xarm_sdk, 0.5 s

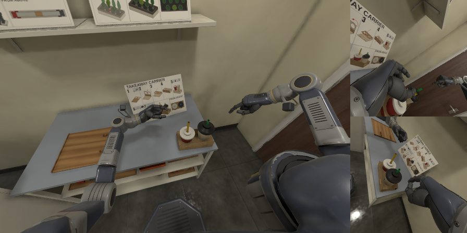R 410 -450 283, 0 0 -100, 72 69 0, 0, tips 33 78 95, 29 110 122, 6 40 64, -10 37 59, -22 37 55. L 540 -70 264, -42 -91 1, -91 42 2, 20, tips 15 -22 124, 15 -71 125, 7 -43 74, -10 -41 65, -22 -40 59. Base. Camera 110 -20 719, 64 -16 -75, -24 -97 0
right.set_servo_cartesian([409.5, -450.2, 283.3, -179.9, 0.0, 133.8])
right.set_gripper_position(0)
right.move_thumb(33.2, 77.7, 94.6)
right.move_index(28.8, 109.9, 121.6)
right.move_middle(5.6, 40.1, 63.6)
right.move_ring(-9.5, 37.4, 59.1)
right.move_little(-21.8, 37.3, 54.8)
left.set_servo_cartesian([539.7, -70.1, 263.5, 57.1, -88.6, 8.0])
left.set_gripper_position(178)
left.move_thumb(14.7, -22.1, 123.9)
left.move_index(15.1, -71.2, 124.9)
left.move_middle(6.6, -43.1, 73.9)
left.move_ring(-9.8, -40.8, 65.4)
left.move_little(-21.8, -39.6, 59.1)
base.move(0.0, 0.0, 0.0)

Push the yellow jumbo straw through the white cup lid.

right.set_servo_cartesian([409.3, -450.4, 283.3, -179.9, 0.0, 133.8])
right.move_thumb(33.1, 77.7, 95.3)
right.move_index(28.7, 109.4, 121.4)
right.move_middle(5.6, 40.1, 63.5)
right.move_ring(-9.5, 37.5, 59.2)
right.move_little(-21.5, 37.4, 55.1)
left.set_servo_cartesian([542.3, -66.5, 265.2, 55.6, -88.7, 9.4])
left.move_thumb(14.9, -21.5, 123.9)
left.move_index(15.0, -70.9, 124.8)
left.move_middle(6.5, -43.2, 74.2)
left.move_ring(-9.8, -40.4, 65.0)
left.move_little(-20.8, -38.6, 60.1)
base.move(0.0, -0.1, 0.0)
